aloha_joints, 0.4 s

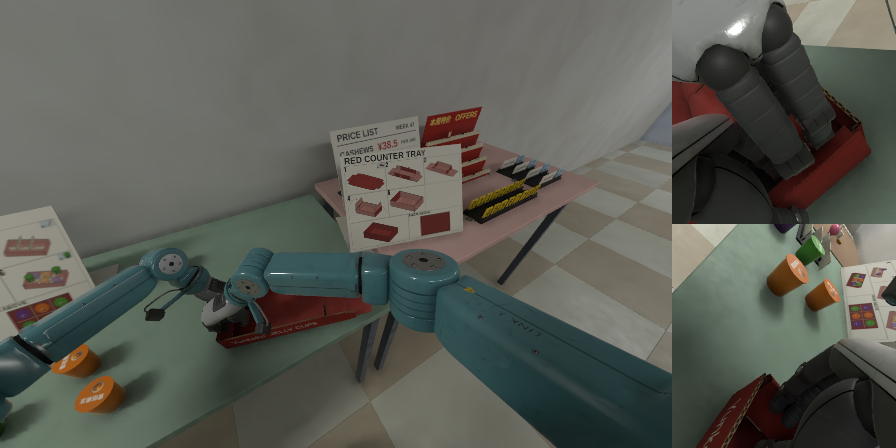R joints 74 -12 -92 63 72 -47 -23, 428 208 862, 18 -3 -98, -8 100 -4, 24, tips 15 28 124, 21 68 126, 4 66 126. L joints 50 45 -55 84 84 -70 -61, 473 239 819, -2 13 -99, -8 99 14, 7, tips 14 -36 124, 21 -57 124, 4 -59 124. Torso joints 320. Base. Camera 148 -8 1386, 77 -7 -64, -9 -100 0
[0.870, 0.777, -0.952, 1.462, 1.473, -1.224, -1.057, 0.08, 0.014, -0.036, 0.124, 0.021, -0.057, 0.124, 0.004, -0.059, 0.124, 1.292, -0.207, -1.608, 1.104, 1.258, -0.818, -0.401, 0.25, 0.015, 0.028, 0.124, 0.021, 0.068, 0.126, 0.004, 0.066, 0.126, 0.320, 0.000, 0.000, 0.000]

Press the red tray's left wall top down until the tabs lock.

[0.871, 0.775, -0.955, 1.461, 1.469, -1.223, -1.056, 0.00, 0.016, -0.043, 0.122, 0.021, -0.057, 0.124, 0.004, -0.058, 0.124, 1.323, -0.206, -1.590, 1.129, 1.269, -0.859, -0.383, 0.25, 0.015, 0.028, 0.124, 0.021, 0.066, 0.126, 0.004, 0.068, 0.126, 0.320, 0.000, 0.000, 0.000]
